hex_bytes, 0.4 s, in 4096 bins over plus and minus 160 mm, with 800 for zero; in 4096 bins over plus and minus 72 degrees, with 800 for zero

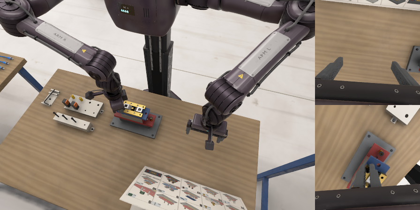R -184 707 384, 0 100 0, -32 0 95, 9. L 160 685 249, 0 100 0, -95 0 31, 110. Base. Camera 857, -2 87 49, 100 3 0

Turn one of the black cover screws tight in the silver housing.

800800800800800800C88800800800800800800000800800800
